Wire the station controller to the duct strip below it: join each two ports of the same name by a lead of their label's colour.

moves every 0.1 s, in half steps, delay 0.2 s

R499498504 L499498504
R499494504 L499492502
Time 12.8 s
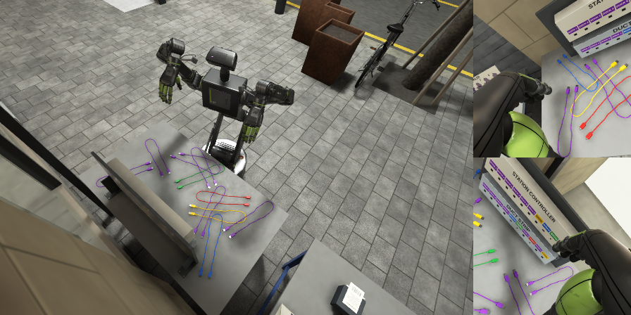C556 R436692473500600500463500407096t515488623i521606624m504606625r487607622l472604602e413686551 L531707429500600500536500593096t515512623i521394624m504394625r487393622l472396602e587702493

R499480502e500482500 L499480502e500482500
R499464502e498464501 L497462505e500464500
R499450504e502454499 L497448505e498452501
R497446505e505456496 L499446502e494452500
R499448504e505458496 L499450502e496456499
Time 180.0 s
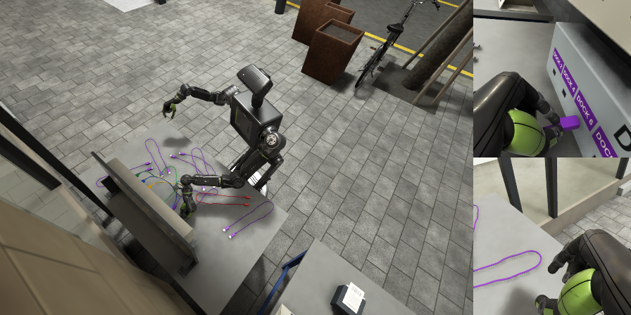C556 R404783522491580440401499514018t515524624i515570625m506543574r490540566l478539559e491787577 L447814352453566441422500563000t515460623i516443626m507455564r490459558l478459552e525786402

L512476505i499487500m500500505
L523452515500502500500i500495500m500500502r500500502l500500502
L539432520502510499500i500499500r500500502e538512471
L551420519503522497500t500501500i500502500e556512456
L563418512503530495500l501500501
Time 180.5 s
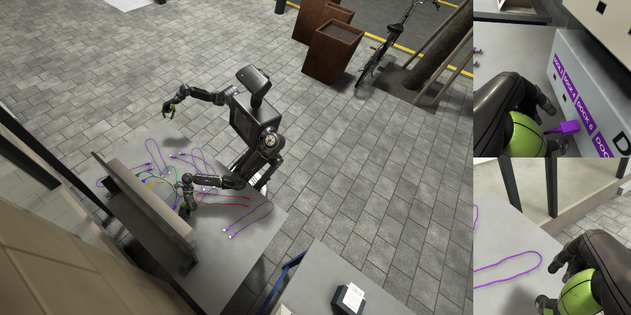C556 R404783522491580440401500514018t515524624i515570625m506543574r490540566l478539559e491787577 L450808354451566443424500565018t515476624i515428625m506456574r490460565l478460557e530788399

L572424505505534495500
L582434496505536495500
L588442488505536495500l500501501e598496442
L595452482505536495500e611488443
L599462477503536495500e623480448
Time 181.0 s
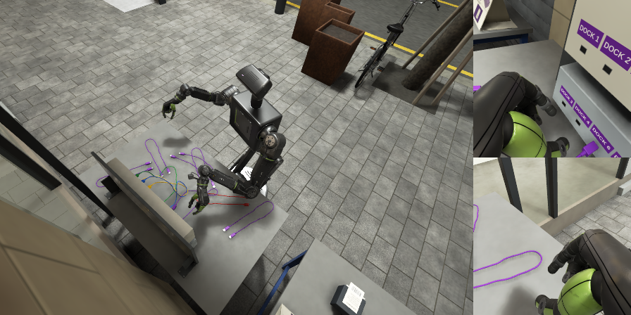C556 R404783522491580440401500514018t515524624i515570625m506543574r490540566l478539559e491787577 L468788357440570461446500584018t515476624i515430625m506457574r490460566l479460558e552790385

L600472471503536495500e637472456
L601478466503534495500e648456466
L598484465501534496500
L594492464500532494500
L586496466500530494500e639440514
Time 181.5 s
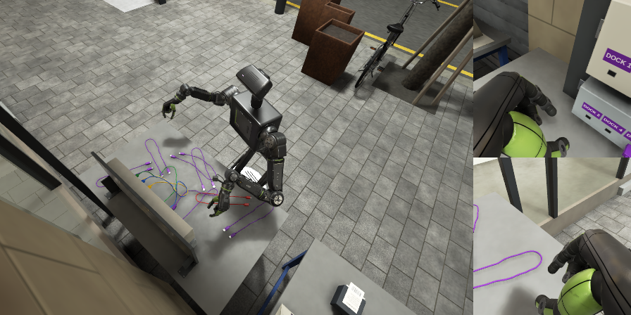C556 R404783521491580440401499514018t515524624i515570625m506543574r490540566l478539559e491786577 L494780351435574484476500597018t515476624i515430625m506457574r490460566l478461559e590780374

L582498465501530496500e614464539
L581504463501530496500e598480554
L588508457500532494500e585486560
L590510457500530494500
L582510459498526494500
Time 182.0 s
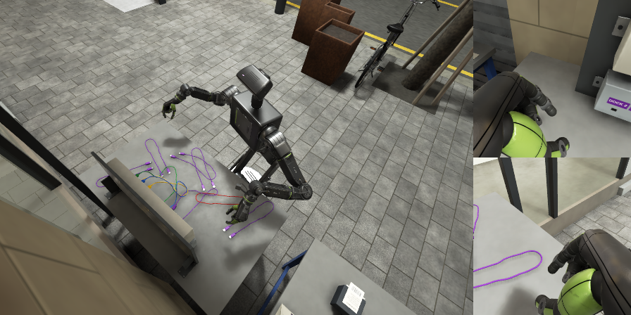C556 R404783522491580440401499514018t515524624i515570625m506543574r490540566l478539559e491787577 L516781343437578504506500600018t515476624i515430625m506457574r490460566l478461559e620770384

L562510468499520496500
L531506483
hold
hold
L498498501
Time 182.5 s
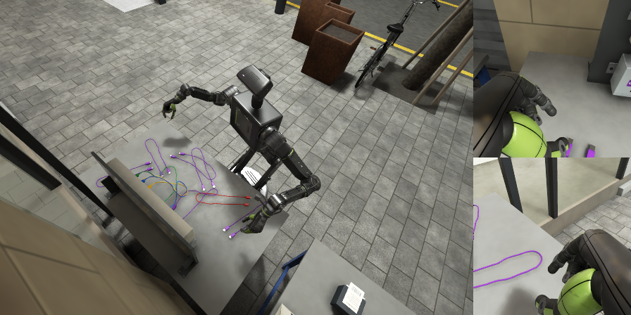C556 R404783521491580440401499514018t515524624i515570625m506543574r490540566l478539559e491787577 L531783335441580514523500597018t515476624i515430625m506457574r490460566l478461559e627769392

hold
L498498501
L498500501
hold
hold
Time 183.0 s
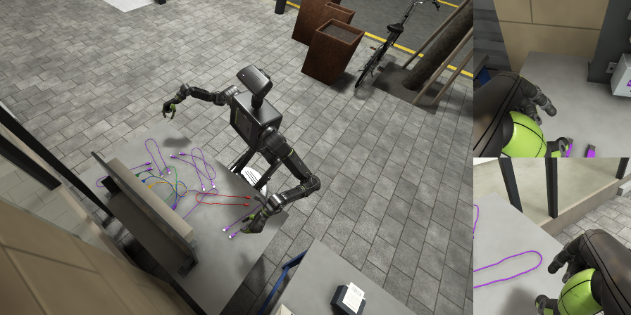C556 R404783521491580440401499514018t515524624i515570625m506543574r490540566l478539559e491787577 L531783335441580514523500597018t515476624i515430625m506457574r490460566l478461559e627769391

hold
B499503504
B497509513
L502500499500502500500 B495517525
B493524536
B491531546
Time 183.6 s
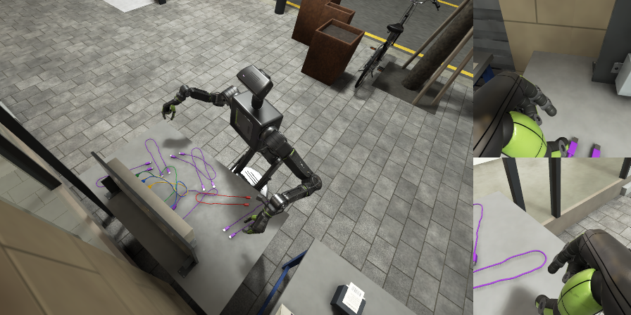C556 R405784515493579440401500511018t515524624i515570625m506543574r490540566l478539559e490787572 L538783333441580512520500598018t515476624i515430625m506457574r490460566l478461559e633769392

B488537554
B486542562
B484546569
B483549575
B482551578
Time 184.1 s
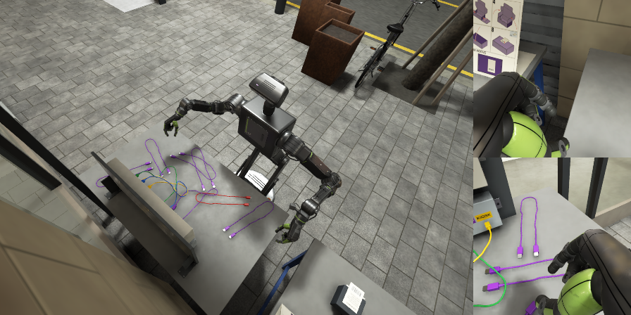C556 R420783471506580440401500490018t515524624i515570625m506543574r490540566l478539559e491787546 L588783321440580500499500600018t515476624i515430625m506457574r490460566l478461559e668769399

B481552579
B481553580
B481553580
B482551577
B483548572
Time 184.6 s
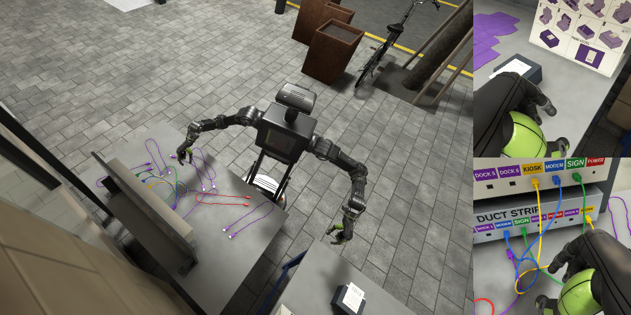C556 R451783422522580444407500464018t515524624i515570625m506543574r490540566l478539559e497787517 L652783323442580484473500596018t515476624i515430625m506457574r490460566l478461559e704769416

B485544566
B487539559
B489534551
B491527542
B494521532
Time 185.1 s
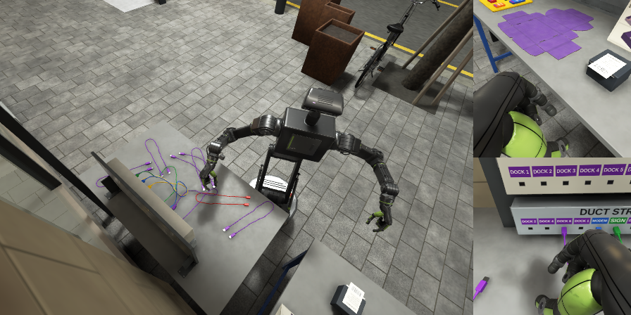C556 R493783384535580451420499440018t515524624i515570625m506543574r490540566l478539559e516787484 L714783341448580469449500586018t515476624i515430625m506457574r490460566l478461559e743769449

B496514521
B498506509
hold
hold
hold
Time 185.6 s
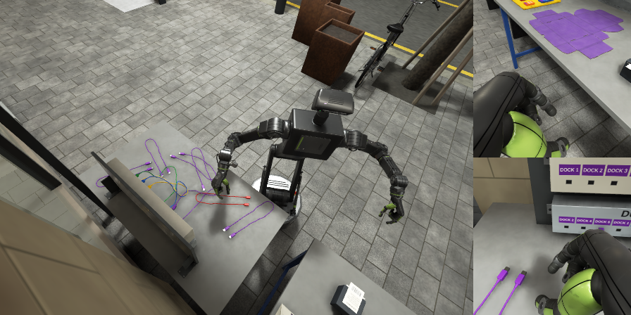C556 R505783377539580454424499435018t515524624i515570625m506543574r490540566l478539559e521787478 L729783349450580466443500582018t515476624i515430625m506457574r490460566l478461559e750769458

hold
L504500499
hold
hold
hold
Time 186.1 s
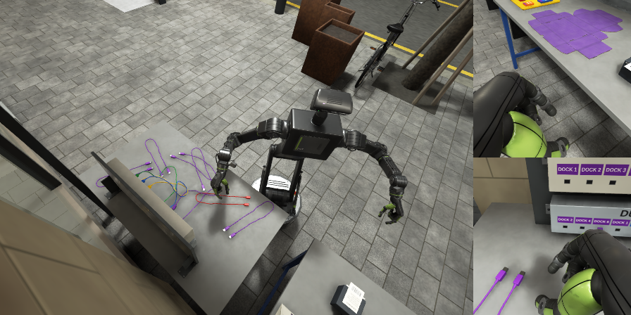C556 R505783377539580454424499435018t515524624i515570625m506543574r490540566l478539559e521787478 L728783348451580466443500582018t515476624i515430625m506457574r490460566l478461559e750769457

R468510503500514500500
R438520507500528500500
R423526507500536500500
R419528508500538500500
R419530506500538500500
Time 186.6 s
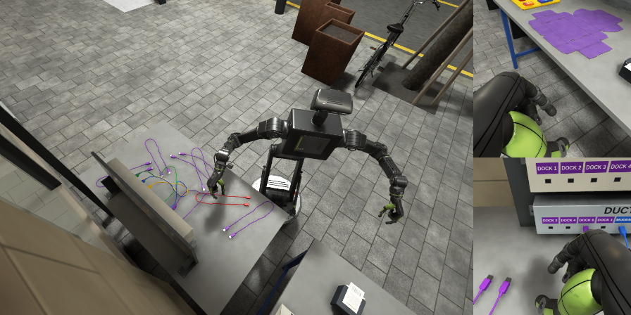C556 R494787377531580448414499449018t515524624i515570625m506543574r490540566l478539559e523788478 L728783348451580466443500582018t515476624i515430625m506457574r490460566l478461559e750769457

R419530506500538500500
R421532505502538499500
R422536503502538499500
R424538502500538500500
R424538502501538502500e504508468
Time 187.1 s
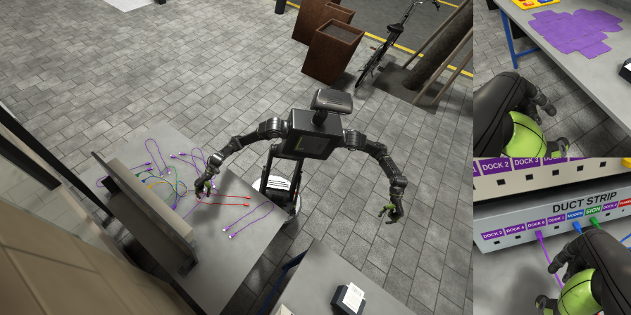C556 R474794379514580441403500478018t515524624i515570625m506543574r490540566l478539559e524791474 L728783348451580466443500582018t515476624i515430625m506457574r490460566l478461559e750769457

R425540500501538502500e500506463
R427544497500538500500
R432554496500540500500
R440556494500538500500
R456556489500532500500
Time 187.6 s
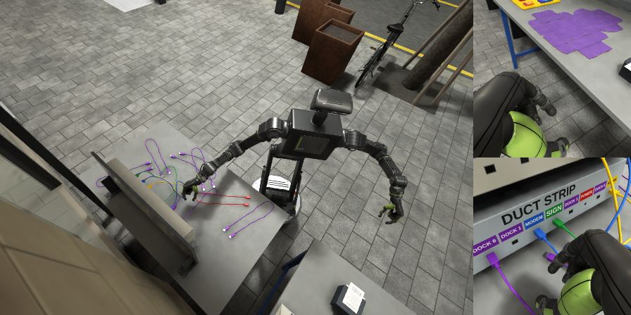C556 R451807379491580440401500516018t515524624i515570625m506543574r490540566l478539559e526794461 L728783348451580466443500582018t515476624i515430625m506457574r490460566l478461559e750769457

R472550489500526500500
R488530493
hold
hold
hold
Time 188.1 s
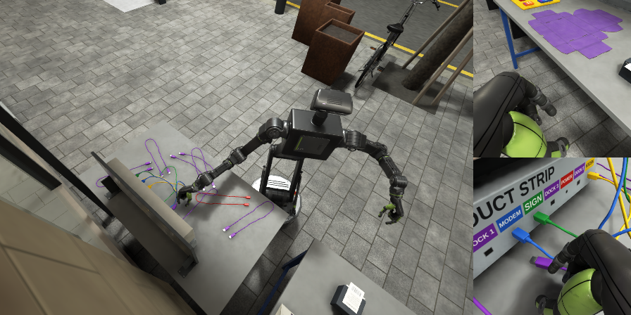C556 R444818377480580443406501533018t515524624i515570625m506543574r490540566l478539559e528795452 L728783348451580466443500582018t515476624i515430625m506457574r490460566l478461559e750769457

hold
hold
R491514488500508500500t501503500i500496500
R482528480501514502500
R486524481t500501500i500501500
R491510490500506500500t501508498i501493498m500500499r500500499
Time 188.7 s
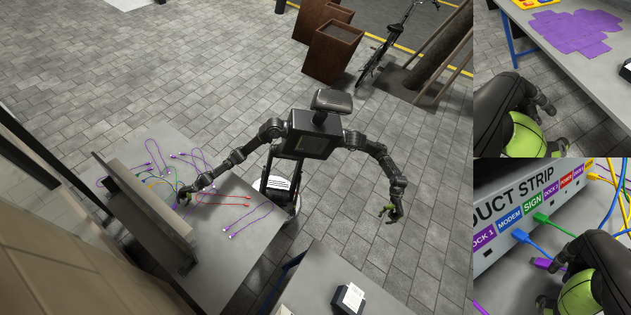C556 R443820375478580444407500537016t515525624i515569625m506543574r490540566l478539559e529795448 L728783348451580466443500582018t515476624i515430625m506457574r490460566l478461559e750769457

R486502502t499500500i499500500m500500501r500501500
R476500511t501510498i501489498m500500499r500500499l501500499e482488503
R469498517t502518494i503482494m500500497r500500497l501500497
R469498515t500498501i500502501m500501500r500500501l501500500
R471498514r500500501
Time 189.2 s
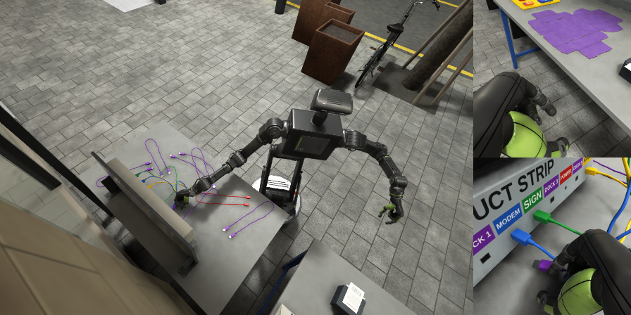C556 R438822375475580445409500541005t516532623i516562624m506543573r490540566l479539559e526793446 L728783348451580466443500582018t515476624i515430625m506457574r490460566l478461559e750769457

R473500514m500500502l500500502
R484508509m500500501
R495516504t500498500i499502500
R500520500i499502500
R502522501
